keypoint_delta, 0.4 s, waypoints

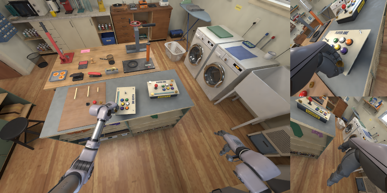R 459 661 81, 0 100 0, 20 0 98, 96, tips 15 -12 123, 26 105 124, 5 106 125, -16 106 122, -40 102 103. L -259 782 353, -1 100 0, -44 0 -90, 17, tips 14 -31 124, 22 -65 125, 5 -62 125, -12 -42 57, -27 -39 53. Base. Head 11 57. Camera 855, 0 84 54, 100 0 0

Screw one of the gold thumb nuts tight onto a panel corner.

R501500500499500499499500499 L500499501497500527508500471t504474490i499515495m500512494r500500500l500499499 B500500500 E499500
